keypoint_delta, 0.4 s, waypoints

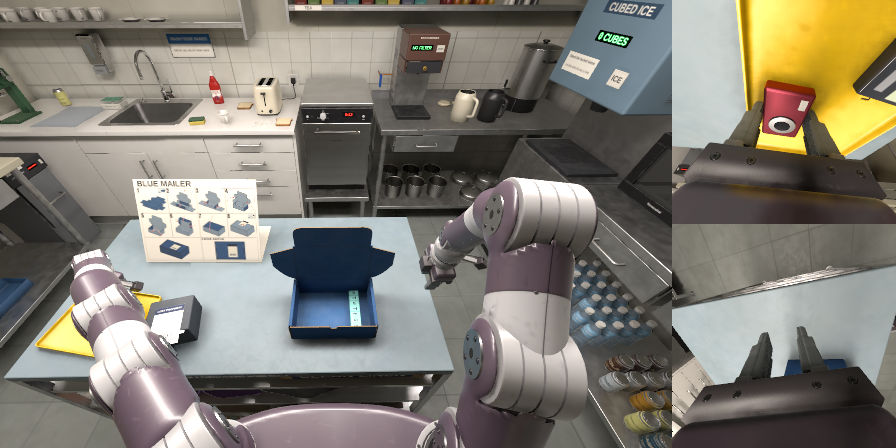R 266 637 445, 0 98 20, 0 20 -98, 36. L -699 755 434, -34 94 5, -14 0 -99, 56. Base. Head 0 43. Camera 1658, 0 69 73, 100 0 0

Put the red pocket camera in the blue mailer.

R500500500500500500500500500 L502495500499501504498500496 B500500500
